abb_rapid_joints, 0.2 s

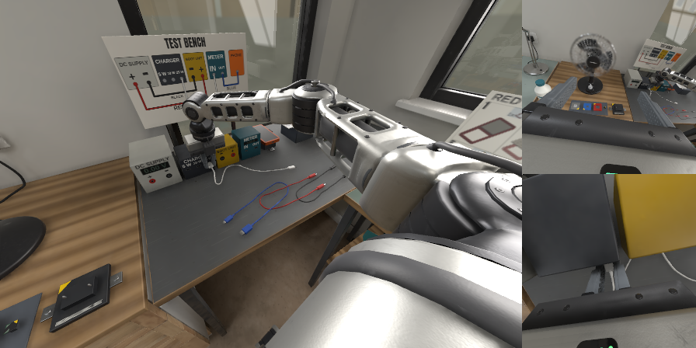R joints 89 31 -97 66 85 -76 44, 594 -214 51, 17 -3 -99, -13 -99 0, 16. L joints 121 122 -42 129 -53 82 10, 207 368 437, 92 -26 -29, -27 -96 2, 110. Torso joints 421. Base. Head -39 41. Camera 104 -52 423, 59 -47 -66, -63 -78 0
T_ROB_R: MoveAbsJ [89.2,30.9,-96.8,66.4,85.4,-76.3,43.7], vmax, fine, tool0;
T_ROB_R: g_MoveTo 16.0;
T_ROB_L: MoveAbsJ [120.8,121.5,-41.6,129.3,-52.7,81.7,10.4], vmax, fine, tool0;
T_ROB_L: g_MoveTo 110.0;
Set_torso [421.4];
Set_base [0.0,0.0,0.0];
Set_head [-38.7,41.2];

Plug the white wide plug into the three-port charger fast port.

T_ROB_R: MoveAbsJ [89.2,30.3,-96.6,64.9,84.9,-75.5,43.1], vmax, fine, tool0;
T_ROB_R: g_MoveTo 0.3;
T_ROB_L: MoveAbsJ [120.7,121.4,-41.8,129.4,-52.9,81.5,10.5], vmax, fine, tool0;
Set_base [0.1,0.0,0.0];
Set_head [-38.5,41.1];
